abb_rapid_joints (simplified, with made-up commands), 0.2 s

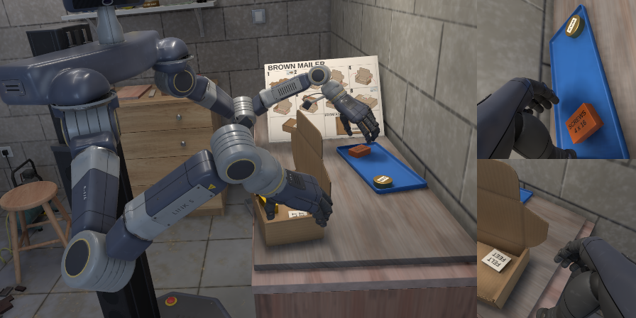R joints 56 61 -51 91 82 -89 6, 504 -221 982, -19 39 -90, 91 41 -2, 72, tips 15 4 124, 21 91 125, 4 90 125, -12 91 122, -27 92 108. L joints 51 57 -48 74 55 -72 -52, 625 373 907, 28 29 -92, -72 69 0, 72, tips 15 -3 124, 21 -90 125, 4 -90 125, -12 -90 122, -27 -88 109. Torso joints 526. Base. Camera 616 -858 1390, -29 87 -41, 96 28 -9
T_ROB_R: MoveAbsJ [56.4,61.0,-51.4,90.8,81.9,-88.6,5.7], v10, fine, tool0;
T_ROB_R: g_MoveTo 71.9;
T_ROB_R: Set_thumb [14.8,3.5,124.2];
T_ROB_R: Set_index [20.7,90.6,125.3];
T_ROB_R: Set_middle [4.1,90.3,125.0];
T_ROB_R: Set_ring [-12.4,91.2,121.8];
T_ROB_R: Set_little [-27.3,92.1,108.2];
T_ROB_L: MoveAbsJ [51.4,57.4,-47.6,73.5,54.7,-71.6,-52.2], v10, fine, tool0;
T_ROB_L: g_MoveTo 71.6;
T_ROB_L: Set_thumb [14.5,-3.4,124.3];
T_ROB_L: Set_index [20.8,-89.9,125.3];
T_ROB_L: Set_middle [3.7,-90.0,125.4];
T_ROB_L: Set_ring [-12.4,-90.4,122.0];
T_ROB_L: Set_little [-26.5,-88.5,109.3];
Set_torso [526.0];
Set_base [0.0,0.0,0.0];

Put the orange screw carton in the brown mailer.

T_ROB_R: MoveAbsJ [56.4,61.0,-51.4,90.9,82.0,-88.6,5.8], v10, fine, tool0;
T_ROB_R: g_MoveTo 72.4;
T_ROB_R: Set_thumb [14.9,3.2,124.2];
T_ROB_R: Set_index [20.7,90.8,125.3];
T_ROB_R: Set_middle [4.1,90.5,125.0];
T_ROB_R: Set_ring [-12.4,91.4,121.8];
T_ROB_R: Set_little [-27.2,91.7,108.5];
T_ROB_L: MoveAbsJ [51.1,57.1,-47.8,73.5,53.8,-70.8,-51.5], v20, fine, tool0;
T_ROB_L: g_MoveTo 72.2;
T_ROB_L: Set_thumb [14.7,-3.0,124.3];
T_ROB_L: Set_index [20.7,-89.3,125.2];
T_ROB_L: Set_middle [3.7,-90.3,125.4];
T_ROB_L: Set_ring [-12.4,-90.6,122.0];
T_ROB_L: Set_little [-27.4,-92.0,107.9];
Set_base [-0.2,0.0,0.0];
